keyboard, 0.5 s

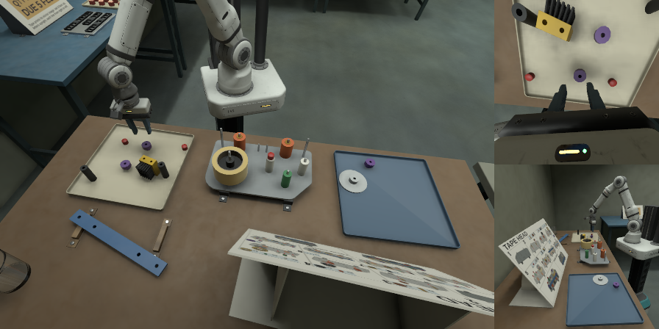R -359 618 620, 1 100 0, -100 1 -5, 37. Base. Camera 721, 1 79 61, 100 -2 0

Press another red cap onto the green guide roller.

> a83 f34 w23
